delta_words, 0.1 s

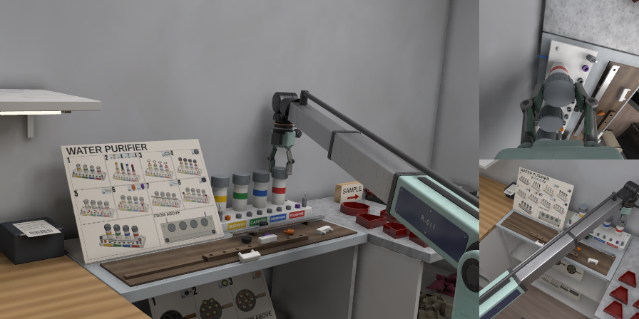R 158 349 1841, 0 100 0, 81 0 -58, 54. Base. Camera 495, 1 17 99, 100 -6 0

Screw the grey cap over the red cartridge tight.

R right 0 open 10 B500500500
